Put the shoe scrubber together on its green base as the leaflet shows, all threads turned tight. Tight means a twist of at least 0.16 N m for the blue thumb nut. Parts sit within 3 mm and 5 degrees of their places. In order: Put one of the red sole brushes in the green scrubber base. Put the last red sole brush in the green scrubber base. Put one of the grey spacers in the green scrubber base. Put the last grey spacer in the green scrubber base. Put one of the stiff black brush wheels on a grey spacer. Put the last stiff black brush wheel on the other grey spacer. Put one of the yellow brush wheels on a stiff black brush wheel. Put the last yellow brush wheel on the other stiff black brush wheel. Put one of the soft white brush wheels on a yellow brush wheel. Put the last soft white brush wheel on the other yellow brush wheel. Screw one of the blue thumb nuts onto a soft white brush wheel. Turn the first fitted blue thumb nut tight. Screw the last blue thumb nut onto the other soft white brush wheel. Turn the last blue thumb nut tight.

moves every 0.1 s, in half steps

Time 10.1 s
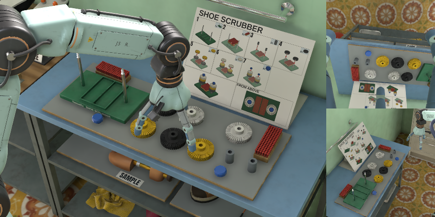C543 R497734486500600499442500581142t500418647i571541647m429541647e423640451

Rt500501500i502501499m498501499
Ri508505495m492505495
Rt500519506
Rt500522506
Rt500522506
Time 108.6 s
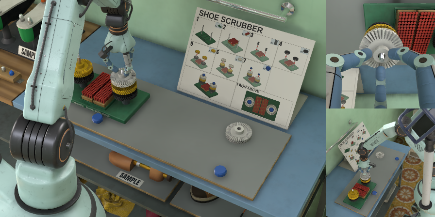C543 R458774597500600500453500588029t500476646i519511646m481511646e442655530

R543434482t500493500i507505500m492504500
R562446475t500498500i503502500
R579468467
R589488462
R595504460
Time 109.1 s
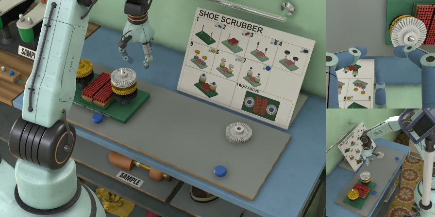C543 R474760591500600500453500588049t500467646i528516647m472516646e447650521

R597514461
R593522464
R591528462
R589532462
R589534462
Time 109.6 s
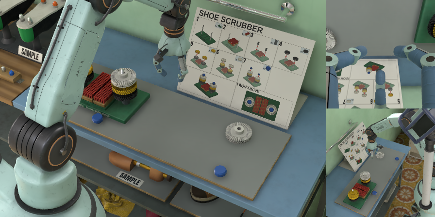C543 R503767579499600500452500588049t500467646i528516647m472516646e459655520

R589536462
R589536464
R589538464
R587538464
R587542464
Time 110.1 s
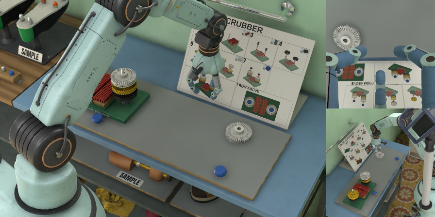C543 R528777568499600500452500588049t500467646i528516647m472516646e473665521

R585546465
R579554467
R574562470
R558568477
R541568484
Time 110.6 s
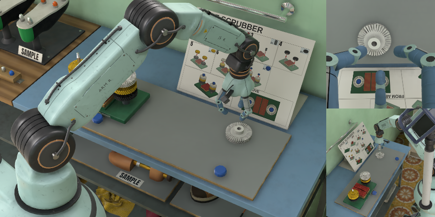C543 R548793560499600500453500588049t500467646i528516647m472516646e488680520

R521552492
R508534497
R502516500
R500504500500500498500
hold
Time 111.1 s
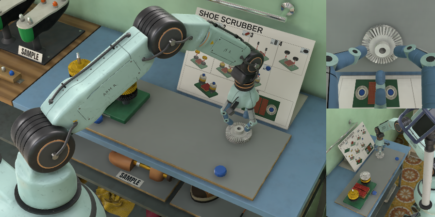C543 R551801559500600500452500588049t500467646i528516647m472516646e491686521

R500500500
R500502500t500505500i496497500m504498500
R496514500
R494526499t500505500i496498500m504498500
R496530498t500505500i495498500m504498500
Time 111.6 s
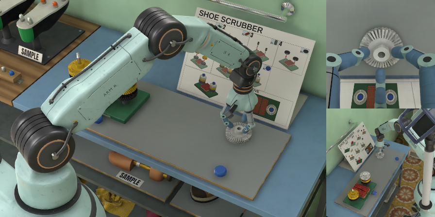C543 R550805559500600500452500588039t500473646i524514647m475514646e492688522

R498526500t500505500i496498500m504498500
R498518500t500505500i496498500m504498500
R498512500t500505500i496497500m504498500
R500506500t500505500i496497500m504498500
Rt500505500i496497500m504498500
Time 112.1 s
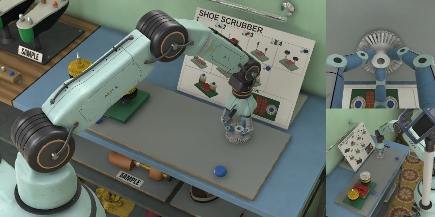C543 R550809559500600500452500588027t500480647i519511647m481511647e493690522

Rt500499500i499500500m504498500
Rt500503498i496498498m503498498
Rt500508496i490494495m509495495
Rt500514494i484491491m514492492
R500498500i483490491m515491492
R498486500
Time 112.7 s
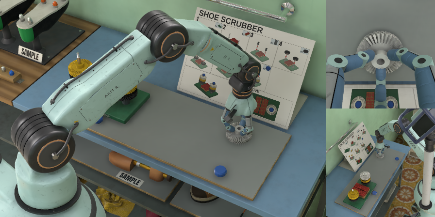C543 R550809559500600500452500588023t500481646i517510646m482510646e493690522

R494470503i485490492
R485448507
R471430515
R450424522
R434426530
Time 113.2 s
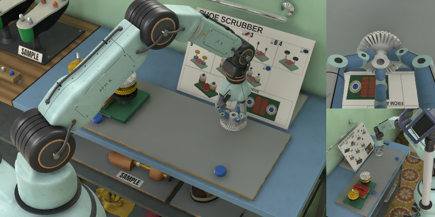C543 R544794562500600500452500588023t500481646i517510646m482510646e486678521

R423434537
R417444539
R413454542
R411460542
R409466544
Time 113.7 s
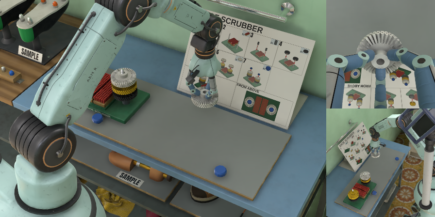C543 R521779573501600500452501588023t500481646i517510646m482510646e470664523

R405468544
R407472544
R407472544
R406472546
R405474544
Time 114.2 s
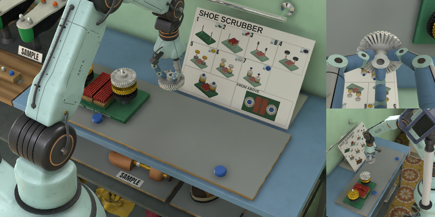C543 R495770585501600500452501588023t500481646i517510646m482510646e456656525

R407474544
R407474544
R407474544
R408474546
R408474546
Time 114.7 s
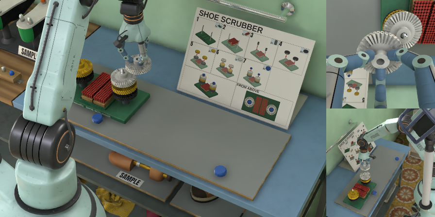C543 R469763598501600500453501588023t500481646i517510646m482510646e445654527

R407474544500500502500
R407474544t500513494i486489492
R407474544
R405476544
R404480546
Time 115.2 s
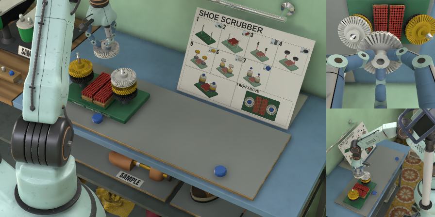C543 R442756610501600500453501588023t500481646i517510646m483510646e435654532

R406492546
R407504544500500502500
R425524537
R444540529
R469540517
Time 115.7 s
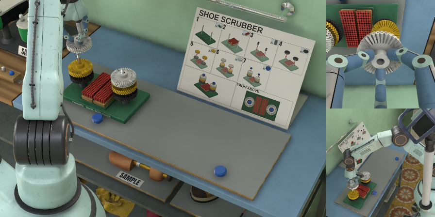C543 R420760621501600499453501588023t500481646i517510646m483510646e425662541

R488530505
R498518500
hold
hold
hold
